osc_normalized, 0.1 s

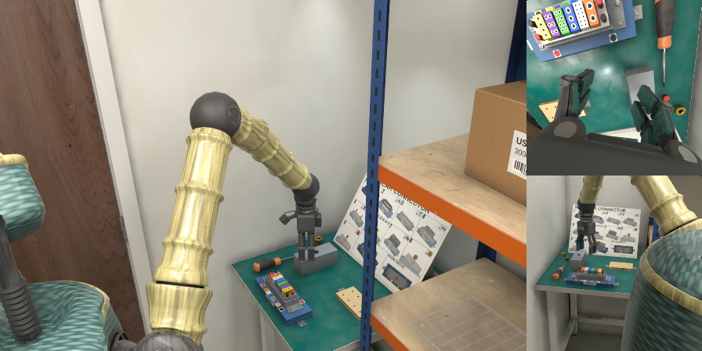R 669 -595 123, -1 0 -100, 98 -18 -1, 72. Camera -611 -378 1009, 90 -6 -43, -10 -99 -6

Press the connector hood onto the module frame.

[0.094, -0.054, 0.003, 0.005, -0.006, 0.172, -0.29]
